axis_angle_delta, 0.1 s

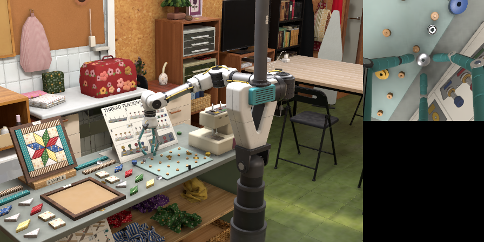R 606 115 799, 0 0 -100, 99 13 0, 39, tips 0 -26 199, 22 13 199, -22 13 199. Base. Camera -1203 1354 1717, 74 -59 -32, -62 -78 1

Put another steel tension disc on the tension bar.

position: -0.1 0.0 -1.3; rotation: 0.12 -0.99 -0.05 0.1; gripper: 3.9; index: 0.0 0.0 0.0; middle: -0.1 0.1 0.0
base: 0.0 0.0 0.0
